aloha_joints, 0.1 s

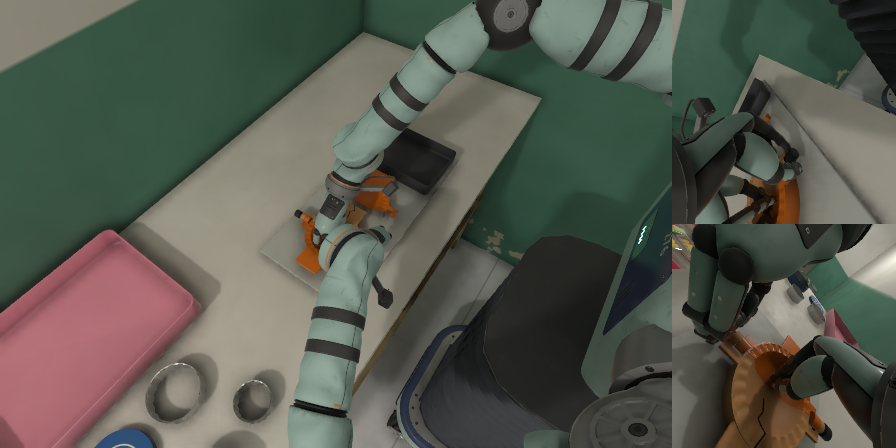R joints 112 13 -137 72 -139 -25 -104, 502 68 28, 6 2 -100, 0 100 2, 0, tips 11 35 104, 18 38 104, 3 41 104. L joints 44 44 -49 115 81 -71 -10, 416 57 43, 22 0 -97, 0 100 0, 11, tips 13 -23 104, 13 -56 105, 5 -36 63. Torso joints 228. Base. Camera 251 357 678, 34 -42 -84, -81 -59 -3
[0.769, 0.766, -0.859, 2.006, 1.411, -1.231, -0.174, 0.14, 0.013, -0.023, 0.104, 0.013, -0.056, 0.105, 0.005, -0.036, 0.063, 1.947, 0.232, -2.395, 1.265, -2.418, -0.428, -1.820, 0.00, 0.011, 0.035, 0.104, 0.018, 0.038, 0.104, 0.003, 0.041, 0.104, 0.228, 0.000, 0.000, 0.000]

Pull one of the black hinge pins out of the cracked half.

[0.772, 0.766, -0.857, 2.001, 1.417, -1.230, -0.179, 0.08, 0.013, -0.026, 0.104, 0.013, -0.052, 0.105, 0.005, -0.037, 0.063, 1.914, 0.220, -2.396, 1.234, -2.422, -0.432, -1.829, 0.00, 0.014, 0.047, 0.100, 0.017, 0.035, 0.102, 0.003, 0.040, 0.104, 0.227, 0.000, 0.000, 0.000]
